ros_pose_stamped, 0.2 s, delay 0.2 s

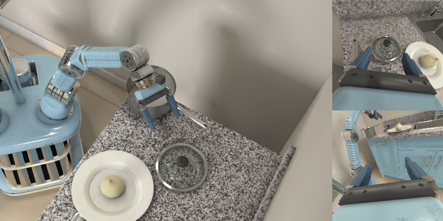R 310 -233 957, 34 93 -17, 94 -34 -1, 94. L 518 511 1065, 79 26 -56, 31 -95 0, 85. Camera 1215 239 2408, -47 18 -86, 26 96 6
right_pose: {position: {x: 0.3104, y: -0.2325, z: 0.9569}, orientation: {x: -0.628, y: -0.437, z: -0.526, w: 0.372}}
right_gripper: {position: 0.0940}
left_pose: {position: {x: 0.5179, y: 0.5107, z: 1.0654}, orientation: {x: -0.871, y: -0.140, z: -0.464, w: 0.075}}
left_gripper: {position: 0.0851}

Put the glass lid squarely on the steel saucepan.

right_pose: {position: {x: 0.3103, y: -0.2324, z: 0.9570}, orientation: {x: -0.628, y: -0.437, z: -0.527, w: 0.372}}
left_pose: {position: {x: 0.4142, y: 0.5127, z: 1.0629}, orientation: {x: -0.892, y: -0.066, z: -0.446, w: 0.031}}
